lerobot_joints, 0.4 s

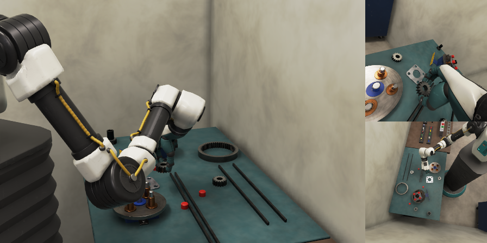R joints 8 28 109 60 -89 -46, 425 -256 948, 2 1 -100, 47 88 2, 35, tips 15 22 124, 24 72 125, 6 72 125, -10 41 57, -21 41 52. Torso joints 459. Base. Camera -608 -856 1491, 84 44 -33, 46 -89 -1
{"j1.pos": 7.9, "j2.pos": 28.2, "j3.pos": 109.5, "j4.pos": 59.6, "j5.pos": -89.0, "j6.pos": -46.1, "grip.pos": 36, "thumb_x.pos": 15.2, "thumb_y.pos": 22.2, "thumb_z.pos": 123.9, "index_x.pos": 24.1, "index_y.pos": 72.2, "index_z.pos": 125.1, "middle_x.pos": 5.6, "middle_y.pos": 72.0, "middle_z.pos": 125.4, "ring_x.pos": -9.7, "ring_y.pos": 40.7, "ring_z.pos": 57.2, "little_x.pos": -21.4, "little_y.pos": 40.7, "little_z.pos": 52.1, "t1.pos": 458.6, "forward.pos": 0.0, "left.pos": 0.0, "turn_left.pos": 0.0}

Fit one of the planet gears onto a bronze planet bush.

{"j1.pos": -3.4, "j2.pos": 43.2, "j3.pos": 124.1, "j4.pos": 77.4, "j5.pos": -87.8, "j6.pos": -50.5, "grip.pos": 21, "thumb_x.pos": 15.2, "thumb_y.pos": 38.2, "thumb_z.pos": 120.9, "index_x.pos": 22.8, "index_y.pos": 64.2, "index_z.pos": 123.4, "middle_x.pos": 5.8, "middle_y.pos": 63.8, "middle_z.pos": 123.2, "ring_x.pos": -10.1, "ring_y.pos": 43.1, "ring_z.pos": 55.8, "little_x.pos": -21.6, "little_y.pos": 42.2, "little_z.pos": 50.7, "t1.pos": 458.6, "forward.pos": 0.0, "left.pos": 0.0, "turn_left.pos": 0.0}
